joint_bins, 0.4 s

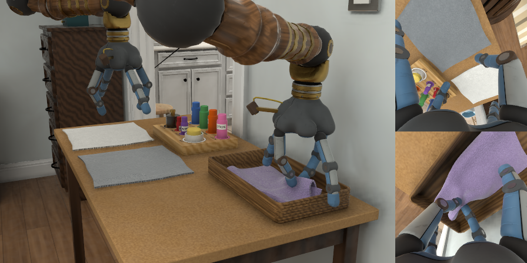R joints 43 53 -87 74 56 -83 32, 725 -254 52, -3 3 -100, 100 1 -3, 4, tips 0 -11 180, 116 0 177, 0 13 179, -115 0 177. L joints 68 60 -114 127 52 -91 76, 467 214 142, 0 0 -100, -98 -19 0, 95, tips 0 57 179, 146 0 157, 0 -57 179, -144 0 159. Torso joints 507. Base. Camera 162 -975 408, 40 88 -27, 91 -41 0

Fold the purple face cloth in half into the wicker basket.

127 126 129 122 130 130 124 0 128 128 128 128 128 128 128 128 128 128 128 128 128 128 128 128 128 128 128 124 128 128 128 128 128 128 128 128 128 128 128 128 128 128 128 128
